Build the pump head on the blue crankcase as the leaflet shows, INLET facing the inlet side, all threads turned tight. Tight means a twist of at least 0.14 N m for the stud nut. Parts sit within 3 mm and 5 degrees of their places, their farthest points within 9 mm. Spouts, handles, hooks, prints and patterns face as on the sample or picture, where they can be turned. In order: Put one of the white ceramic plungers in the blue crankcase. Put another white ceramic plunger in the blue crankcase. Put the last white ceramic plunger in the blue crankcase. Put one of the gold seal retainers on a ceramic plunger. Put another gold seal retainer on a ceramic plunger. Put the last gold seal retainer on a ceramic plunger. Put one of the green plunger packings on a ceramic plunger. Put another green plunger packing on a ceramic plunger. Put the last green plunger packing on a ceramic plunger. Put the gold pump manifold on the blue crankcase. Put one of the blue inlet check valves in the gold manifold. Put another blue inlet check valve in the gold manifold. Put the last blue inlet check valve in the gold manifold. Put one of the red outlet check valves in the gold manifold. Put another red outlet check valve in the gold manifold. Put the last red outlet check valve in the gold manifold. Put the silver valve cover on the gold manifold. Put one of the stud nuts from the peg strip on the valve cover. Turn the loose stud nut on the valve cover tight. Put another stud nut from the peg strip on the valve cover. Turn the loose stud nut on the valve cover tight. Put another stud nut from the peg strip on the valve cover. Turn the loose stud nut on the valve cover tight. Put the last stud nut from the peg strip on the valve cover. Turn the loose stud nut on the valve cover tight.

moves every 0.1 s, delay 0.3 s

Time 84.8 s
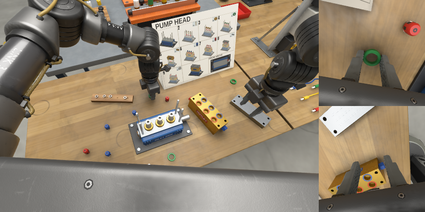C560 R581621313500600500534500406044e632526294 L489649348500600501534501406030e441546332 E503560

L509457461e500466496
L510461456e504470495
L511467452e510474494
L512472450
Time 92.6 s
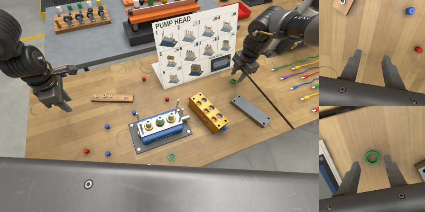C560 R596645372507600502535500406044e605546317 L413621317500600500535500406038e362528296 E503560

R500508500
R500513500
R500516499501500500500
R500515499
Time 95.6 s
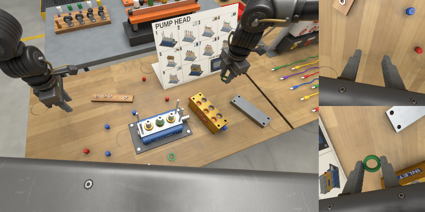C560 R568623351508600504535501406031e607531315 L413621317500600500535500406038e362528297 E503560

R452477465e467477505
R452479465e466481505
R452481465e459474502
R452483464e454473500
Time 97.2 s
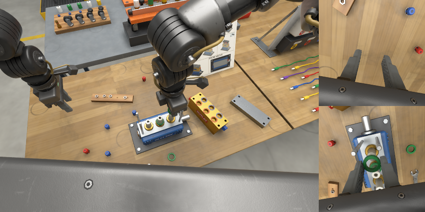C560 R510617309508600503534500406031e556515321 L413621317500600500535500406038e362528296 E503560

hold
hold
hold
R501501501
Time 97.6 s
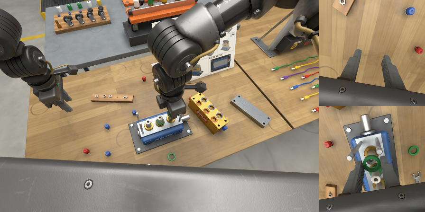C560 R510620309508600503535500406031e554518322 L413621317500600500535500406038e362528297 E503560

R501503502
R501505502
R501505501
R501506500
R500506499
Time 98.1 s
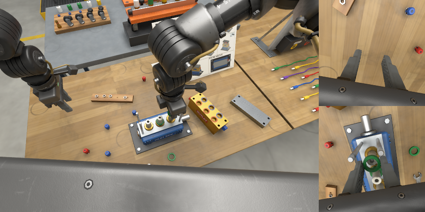C560 R510621309508600503534500406031e555519322 L413621317500600500535500406038e362528297 E503560

R500506499
R500506500
R500508500
R501509500
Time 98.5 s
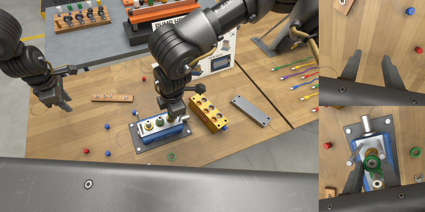C560 R510623309508600503535500406031e554521322 L413621317500600500535500406038e362528297 E503560

R501510500
R501511500
R501511500
R501511500
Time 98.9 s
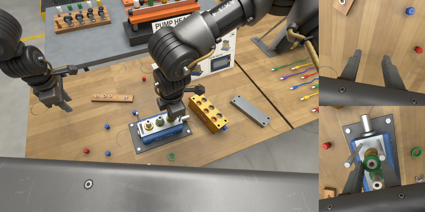C560 R510624310508600503535500406031e554522323 L413621317500600500535500406038e362528297 E503560

R501511500
R501511500
R501510500
R501510500
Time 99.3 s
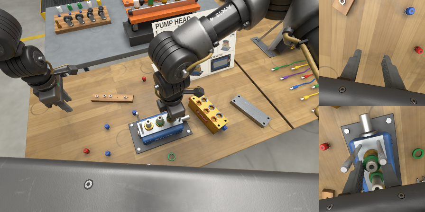C560 R510627310508600503535500406031e554524323 L413621317500600500535500406038e362528297 E503560

R501511500
R501511500
R501511500
R501511500
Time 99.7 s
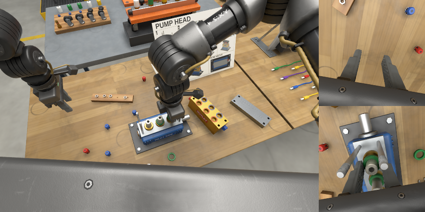C560 R510629310508600503535500406031e553526324 L413621317500600500535500406038e362528297 E503560

R501511500
R501511500
R501513500
R501515500
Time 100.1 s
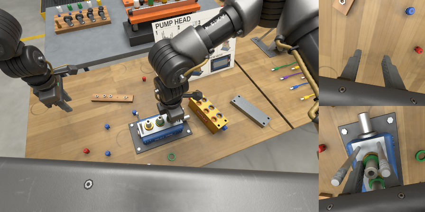C560 R510632310508600503535501406031e553529324 L413621317500600500535500406038e362528297 E503560

R501501501
hold
hold
hold
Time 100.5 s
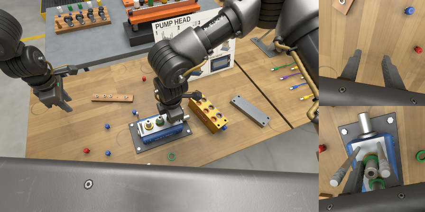C560 R510632310508600504534501406030e553529325 L413621317500600500535501406038e362528297 E503560

hold
hold
R501501500500500500510
R501501500500500500509
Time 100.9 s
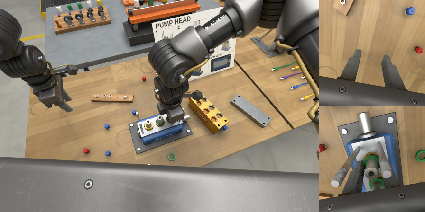C560 R510632310508600503535500406030e553529324 L413620317500600500535500406038e362528297 E503560

hold
hold
R500498500
R500493500
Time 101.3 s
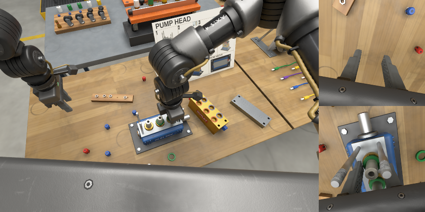C560 R511632309508600503535500406040e553529324 L413621317500600500535500406038e362528297 E503560

R500486500
R500476500
R500470499
R500472497500497500500
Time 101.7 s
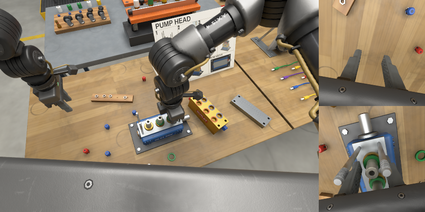C560 R511630309508600503535500406039e554528324 L413621317500600500535500406038e362528296 E503560

R500478493500492500500
R500485487500483500500
R501491481500474500500e494487495
R501496476500467500500
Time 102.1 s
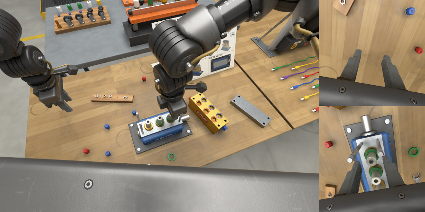C560 R510619309507600504537501407039e555520322 L413621317500600500535500406038e362528297 E503560

R501500472500463500505
R501505472500462500500
R501509472500462500500
R501513472500462499500
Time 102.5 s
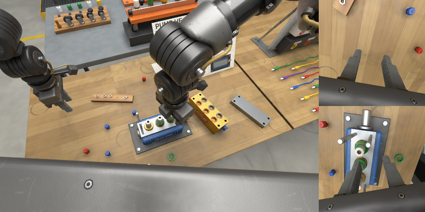C560 R511616301505600506570501428039e553515320 L413621317500600500535500406038e362528297 E503560

R500517471500462499500e475516501
R500523471500463500500e473524501
R500528473500464500500e472533501
R501532477500470500500e476540502
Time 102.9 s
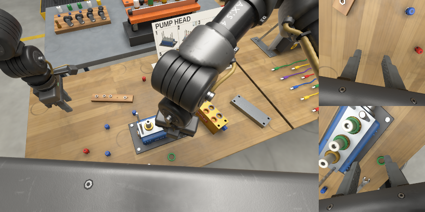C560 R511620289502600508597500475044e546518320 L413621317500600500535500406038e362528296 E503560

R501535482500476500500e480543501
R501535488500484500500e487540501
R500531493500490500500e492536501
R500523496
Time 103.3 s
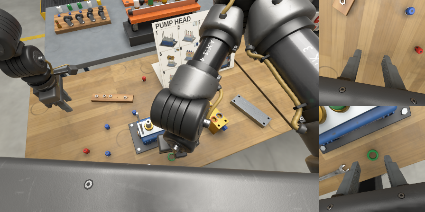C560 R511632279498600508598500522044e535530321 L413621317500600500535500406038e362528297 E503560

R501515498
R501507500500500500500
hold
hold
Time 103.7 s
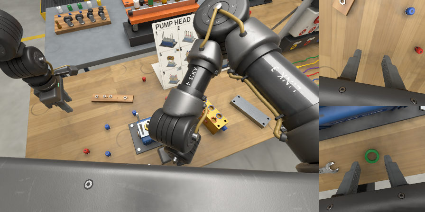C560 R511644276497600508594500534044e532546321 L413621317500600500535500406038e362528297 E503560

R499502500500498500500
R499504500500494500500
R499507500500488500500
R500508501500483500500
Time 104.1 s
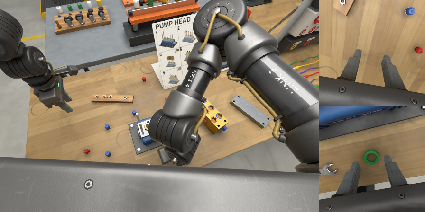C560 R511645276497600508594500535044e532548321 L413621317500600500535500406038e362528297 E503560

R500510501500484500500
R500511500500488500500
R500511500
R500510500
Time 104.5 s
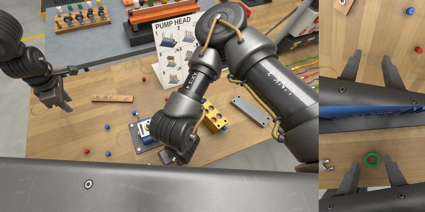C560 R511648276496600507586500551044e534551321 L413621317500600500535500406038e362528297 E503560

hold
R500502499500500500460
R500500499500500500460
R500500500500500500460
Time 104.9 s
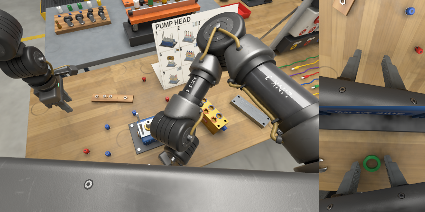C560 R511653276496600507582500557044e536556322 L413621317500600500535500406038e362528297 E503560

hold
R500500500500500501469
hold
R500500500500500500500
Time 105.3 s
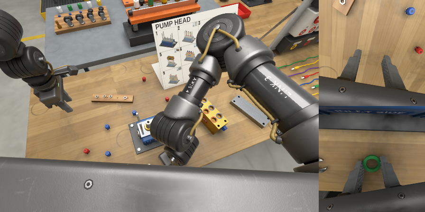C560 R511653276496600507582500557030e536557322 L413621317500600500535500406038e362528297 E503560

hold
R500500500
hold
hold
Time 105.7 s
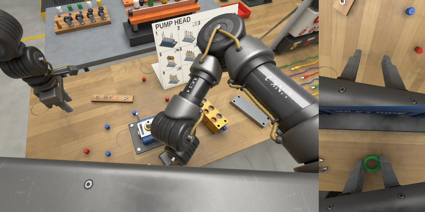C560 R511653276495600507582500558030e536557322 L413621317500600500535500406038e362528297 E503560

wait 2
R500494500
R500487500
R499475501500498500500
R497463503500494500500
R492454509500486500500
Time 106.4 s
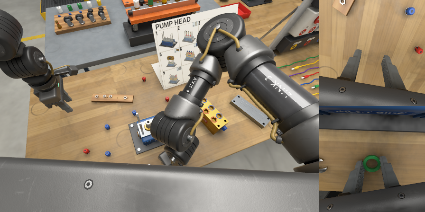C560 R511652276495600507582500557030e536556322 L413621317500600500535500406038e362528297 E503560

R487450515500477500500
R482453521500469500500e523452499
R478458525500463500500
R475466527500460500500
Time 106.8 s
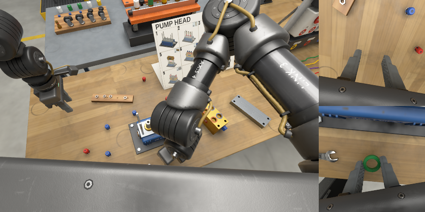C560 R509638278495600506576500565030e537542322 L413621317500600500535500406038e362528297 E503560

R475474528500459500500
R476483528500459500500
R476489527501460501500
R479497524501464501500e498498499
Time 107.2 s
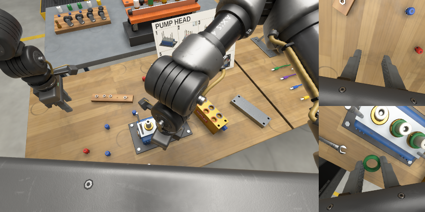C560 R501620287493600503537500593030e546525322 L413621317500600500535500406038e362528297 E503560

R484505519501471500500e493502499
R490510512500481500500e494506500
R495511506500491500500
R499508502
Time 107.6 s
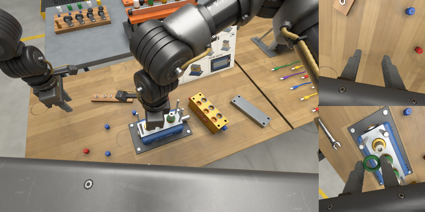C560 R491615298492600499483500599030e548522322 L413621317500600500535500406038e362528296 E503560

R500503500501499500500
hold
hold
hold
